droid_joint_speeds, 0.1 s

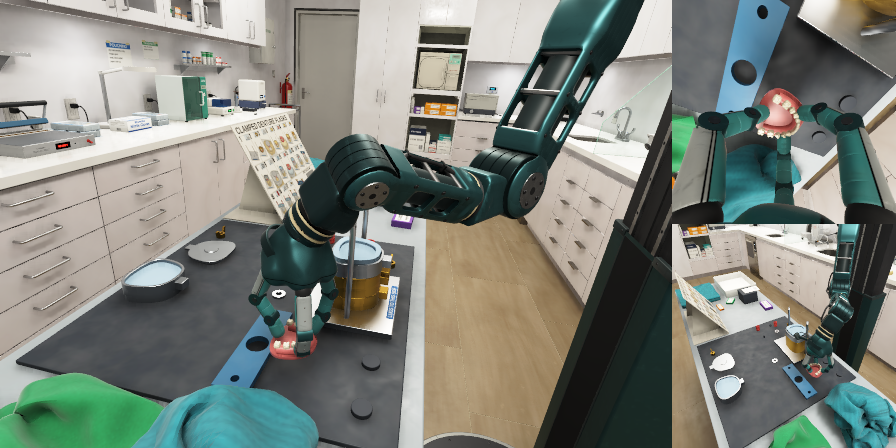R joints -50 20 86 -29 -79 -133, 414 314 958, -1 0 -100, -100 -2 1, 37, tips 0 -28 151, 23 13 152, -22 13 152. Torso joints 826. Base. Camera 253 690 1287, 27 -89 -38, -95 -31 5

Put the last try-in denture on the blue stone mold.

[0.43, -0.09, 0.63, 0.27, -0.33, -0.68, 0.85, 0.000, 0.000, 0.000, 0.000, 0.000, 0.000, 0.000, 0.000, 0.000, 0.000, 0.000, 0.000, 0.00]
